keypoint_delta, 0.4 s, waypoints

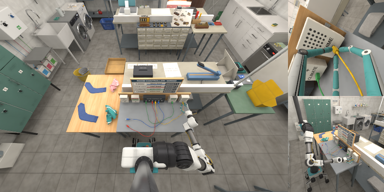R 496 1112 511, 0 41 91, -1 91 -41, 22, tips 0 -18 199, 15 9 199, -15 8 199. Base. Head 0 60. Camera 2019, 0 87 50, 100 1 0

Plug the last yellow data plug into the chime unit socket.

R500498496499493504499510496t500497500i504502501m496502501
